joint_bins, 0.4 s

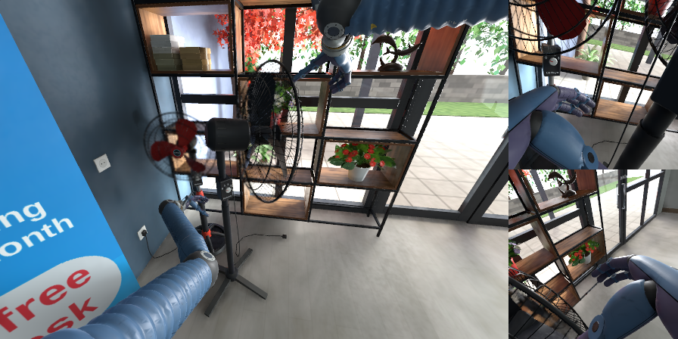R joints 136 32 -110 104 -106 79 -25, 782 -67 1416, 64 43 -64, 45 -88 -15, 116, tips 15 -27 139, 23 111 142, 6 111 142, -11 112 137. L joints 52 -5 66 56 15 -68 -21, 944 431 721, 32 -74 -59, -92 -39 -1, 116, tips 15 27 139, 23 -111 142, 6 -111 142, -10 -112 137. Torso joints 403. Camera 95 14 1477, 86 14 -49, 15 -99 0

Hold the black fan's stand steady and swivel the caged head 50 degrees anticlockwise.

done
